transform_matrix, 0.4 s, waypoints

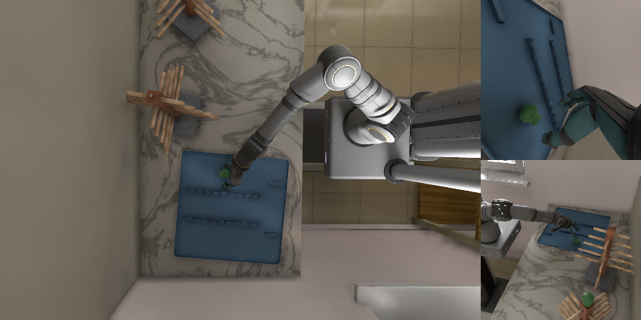R 541 179 93, 53 -3 -85, 2 100 -3, 52, tips 13 7 104, 18 71 106, 4 71 105. Base. Camera 515 91 1106, -3 3 -100, -100 -1 3
matrix: -0.848 0.023 0.530 0.541 0.006 0.999 -0.035 0.179 -0.530 -0.026 -0.847 0.093; gripper: 0.052; thumb: 0.013 0.007 0.104; index: 0.018 0.071 0.106; middle: 0.004 0.071 0.105
base: 0.000 0.000 0.000

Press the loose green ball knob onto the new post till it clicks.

matrix: -0.818 -0.111 0.565 0.542 -0.090 0.994 0.065 0.178 -0.568 0.002 -0.823 0.088; index: 0.018 0.072 0.106; middle: 0.004 0.072 0.105
